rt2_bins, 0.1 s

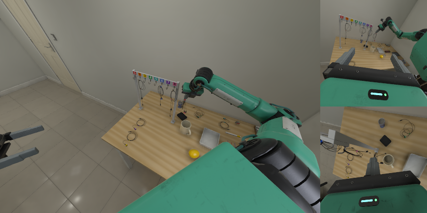R 520 -448 349, 45 -7 -89, -50 -85 -18, 0. L 473 228 466, 13 -98 -15, -97 -16 18, 110. Base. Head -29 44. Camera 125 -40 781, 63 -35 -69, -48 -88 0

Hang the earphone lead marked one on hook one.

0 134 144 131 125 127 137 255 128 128 128 128 128 128 0 128 128 128 128 128
